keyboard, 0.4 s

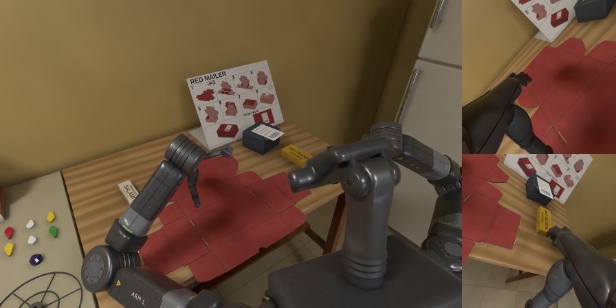R 324 562 675, 0 100 0, -30 0 95, 96, tips 15 -36 106, 21 129 107, 4 131 108, -13 131 105, -31 124 85. L -124 550 617, 0 100 0, 30 0 -95, 96, tips 15 36 106, 21 -130 107, 4 -130 108, -13 -131 104, -30 -123 85. Base. Camera 1496, -1 57 82, 100 2 0

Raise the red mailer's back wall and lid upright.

R> a1 f1 w1 L> a1 f1 w2 B -7 -5 1.9
